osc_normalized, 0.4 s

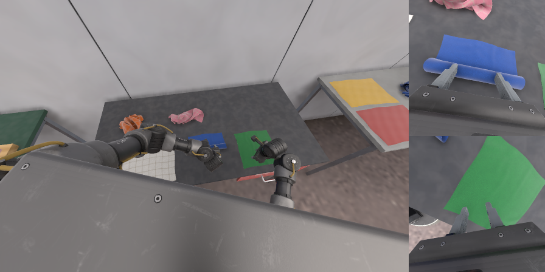R 479 -217 873, 24 10 -97, 90 -40 19, 40. L 476 71 845, 66 25 -71, 35 -94 -1, 85. Base. Head 12 60. Camera 115 14 1623, 49 10 -87, 21 -98 0

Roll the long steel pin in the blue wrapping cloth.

[0.000, 0.000, 0.000, 0.000, 0.000, 0.000, 0.27, 0.104, 0.040, 0.018, 0.000, 0.000, 0.000, -0.55, 0.000, 0.000, 0.000, 0.000, 0.000]
